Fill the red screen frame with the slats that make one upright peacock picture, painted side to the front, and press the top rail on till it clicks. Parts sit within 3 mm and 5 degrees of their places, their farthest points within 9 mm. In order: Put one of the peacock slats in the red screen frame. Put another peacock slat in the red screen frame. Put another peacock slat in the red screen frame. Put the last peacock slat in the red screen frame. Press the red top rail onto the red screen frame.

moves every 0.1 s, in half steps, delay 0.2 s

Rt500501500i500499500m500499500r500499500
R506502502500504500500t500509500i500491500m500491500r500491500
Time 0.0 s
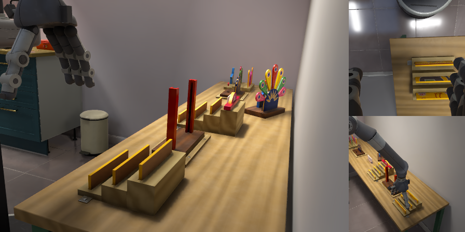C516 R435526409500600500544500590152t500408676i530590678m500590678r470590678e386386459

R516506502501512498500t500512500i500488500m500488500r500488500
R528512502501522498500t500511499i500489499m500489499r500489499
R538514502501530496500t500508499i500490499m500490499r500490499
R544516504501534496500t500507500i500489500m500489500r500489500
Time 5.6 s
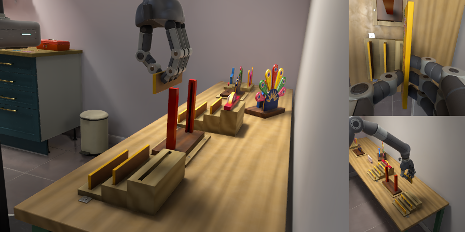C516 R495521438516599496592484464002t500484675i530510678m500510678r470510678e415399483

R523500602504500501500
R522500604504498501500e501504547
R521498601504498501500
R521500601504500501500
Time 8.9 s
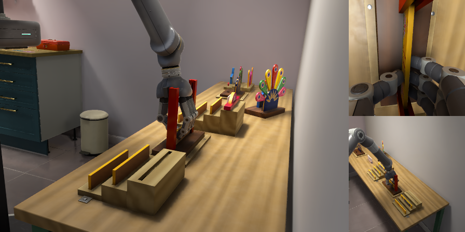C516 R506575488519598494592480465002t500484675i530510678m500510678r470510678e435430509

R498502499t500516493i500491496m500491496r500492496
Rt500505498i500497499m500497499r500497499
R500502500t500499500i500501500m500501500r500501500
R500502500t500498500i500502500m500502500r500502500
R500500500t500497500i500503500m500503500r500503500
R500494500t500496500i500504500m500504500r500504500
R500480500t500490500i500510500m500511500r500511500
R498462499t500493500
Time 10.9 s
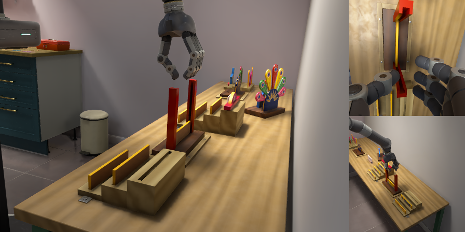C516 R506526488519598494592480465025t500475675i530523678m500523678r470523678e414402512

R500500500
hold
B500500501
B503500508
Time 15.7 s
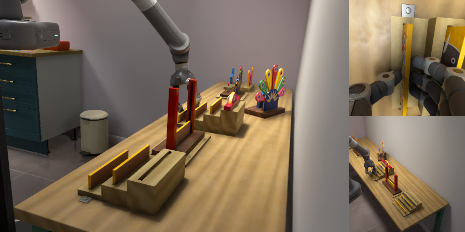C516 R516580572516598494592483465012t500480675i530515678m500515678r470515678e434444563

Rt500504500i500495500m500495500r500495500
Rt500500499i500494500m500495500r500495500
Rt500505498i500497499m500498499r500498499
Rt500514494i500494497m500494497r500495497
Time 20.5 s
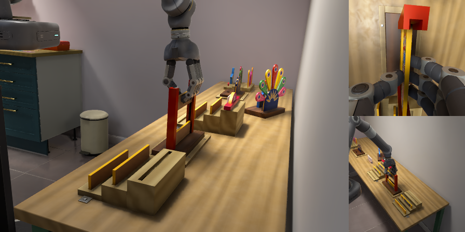C516 R509549494512599495593487464002t500485676i530510678m500510678r470510678e439404521

R500550500
R500530500
R500516500
R499506502
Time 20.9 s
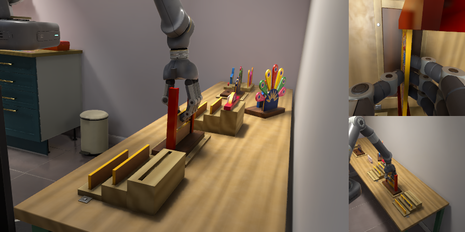C516 R509563494512599495593487464002t500485676i530510678m500510678r470510678e448413519

hold
R500500500
hold
Rt500516493i500490496m500491496r500492497
R500500500t500506498i500497499m500497499r500497499
R500502500t500499500i500501500m500501500r500501500
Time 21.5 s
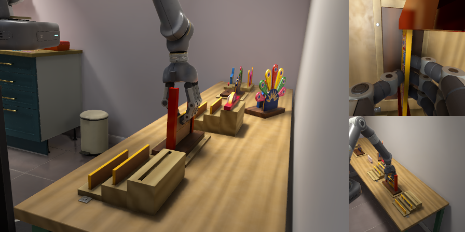C516 R509564494512599495593487464004t500484676i530510678m500510678r470510678e449414518

Rt500498500i500502500m500502500r500502500
Rt500497500i500503500m500503500r500503500
R500498500t500496500i500504500m500504500r500504500
R500492500t500490500i500511500m500511500r500510500
R498476499t500493500e486486510
R498456499t500496500r500507500e476474513
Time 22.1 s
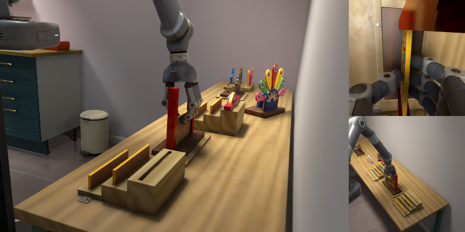C516 R509564494512599496593487465011t500480676i530514679m500514678r470514678e449414518

R500428500500500497500e459458513
R500408500e446448513
R499396502498500499500r500501500
R502396504497500498500
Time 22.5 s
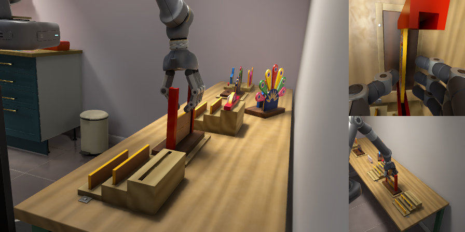C516 R509552494514599495592485465025t500475676i530523679m500523678r470522678e443408520

R513408524497500498500
R526424546498500499500
R542458572
R552488589
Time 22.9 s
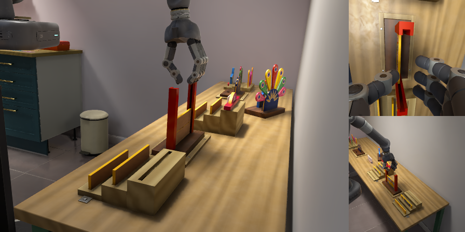C516 R511530498516599494592483465025t500475676i530523679m500523678r470523678e430397523

R555502595
R554500597
R553500594
R553502594
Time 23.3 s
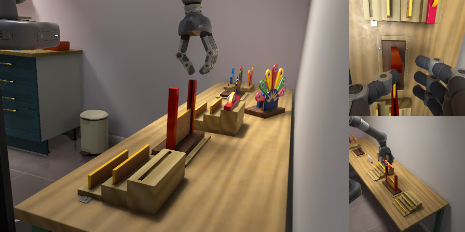C516 R522527517515599494592483465026t500475676i530523679m500523678r470523678e430401532

R553504594e519552543
R553510594
R551524590
R548540581
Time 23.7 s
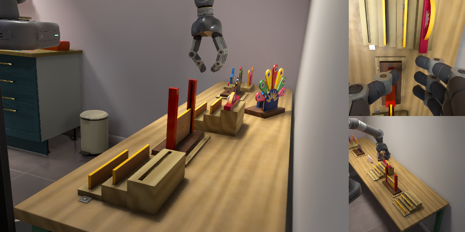C516 R534527538515599493592483465026t500475676i530523679m500523678r470523678e434412542

R542562569
R533580558
R522592538
R513594519
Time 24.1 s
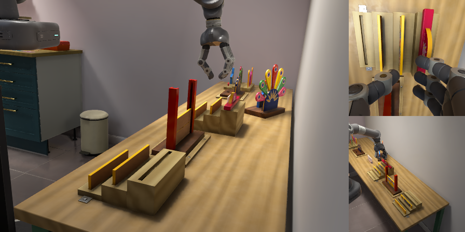C516 R543538556515599493592484465026t500475676i530523679m500523678r470523678e442429548

R505576506
R503552500
R501526498
hold
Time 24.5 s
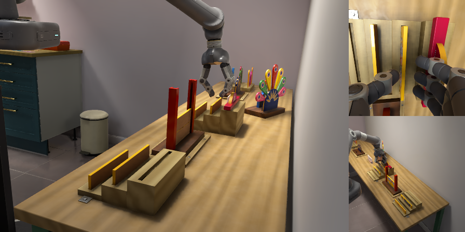C516 R546556560515599493592483465026t500475676i530523679m500523678r470523678e447444550

hold
hold
R500516497t500505500i500495500m500495500r500496500
R498534496t500506500i500494500r500495500
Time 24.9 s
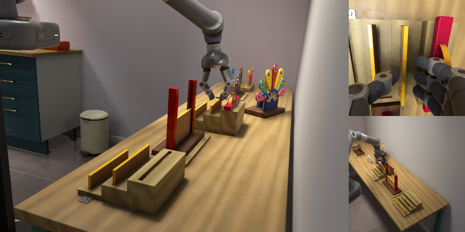C516 R546558560516599494592483465026t500475676i530523679m500523678r470523678e448446550

R498538496i500494500m500495500r500495500
R500530500t500506500i500494500m500494500r500495500
R500516500t500506500i500494500m500494500r500495500
Rt500506500i500494500m500494500r500495500
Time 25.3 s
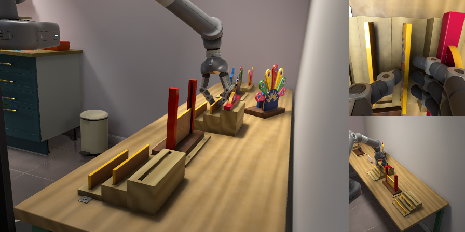C516 R546565560516599494592483465016t500480676i530518679m500518678r470518678e449449550

Rt500506500i500494500m500494500r500495500
Rt500501500i500497499m500494500r500495500
Ri500499499m500499499r500495500
Rt500507497i500495498m500497498r500498499
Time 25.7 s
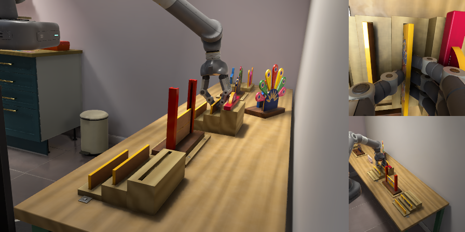C516 R546566560516599494592483465005t500484677i530512679m500513679r470513678e450451550

Rt500517493i500492497m500493497r500495497
Rt500524488i500488495m500489495r500491495
R500496500t500525488i500487495m500488495r500489495
R501480498t500523488
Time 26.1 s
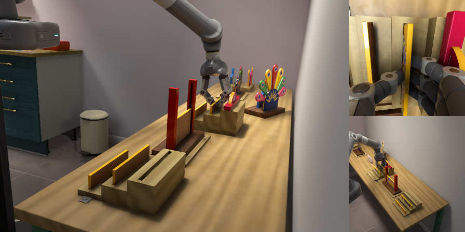C516 R546566560516599494592483465003t500485676i530511678m500511678r470512678e450450550

R501460498m500488495
R500434500e483464507
R499416502e478452504
R497402500e480444498
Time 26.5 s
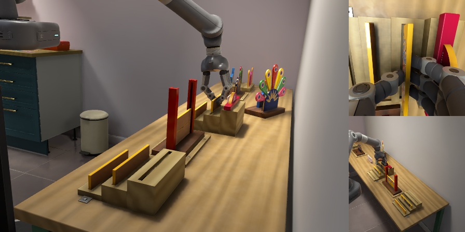C516 R546560560516599494592483465002t500486676i530511678m500511678r470511678e449447550

R499396494
R493398485
R485402472500500500500
R472418450502500501500
